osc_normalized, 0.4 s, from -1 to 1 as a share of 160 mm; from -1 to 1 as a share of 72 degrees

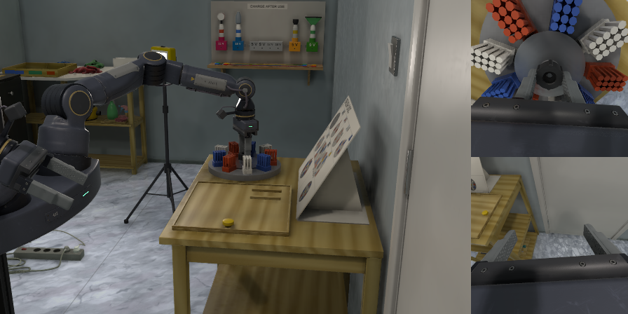R 374 -305 248, 82 27 -50, 31 -95 0, 110. L 483 587 60, 1 -1 -100, -57 82 -1, 41. Base. Camera 879 -1098 591, -24 92 -30, 97 25 0

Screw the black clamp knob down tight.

[0.000, 0.000, 0.000, 0.000, 0.000, 0.000, -1.00, 0.003, 0.003, -0.001, -0.001, 0.000, -0.007, -0.04, 0.000, 0.000, 0.000]
